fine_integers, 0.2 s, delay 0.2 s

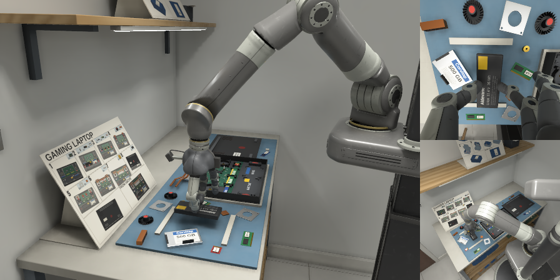R 492 349 81, 0 0 -100, 20 -98 0, 30, tips 0 -28 176, 30 97 176, 0 26 179, -30 96 176. Base. Camera 40 1160 593, 43 -84 -32, -89 -46 2
49227,34882,8140,-31236,-3220,-65,3023,0,-2788,17644,3034,9684,17571,0,2565,17904,-3034,9552,17573,0,0,0

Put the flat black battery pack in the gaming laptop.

47386,25481,9734,-31038,4539,26,1582,0,1794,15054,3034,9460,17670,0,-3631,13399,-3034,9446,17606,-14,0,2
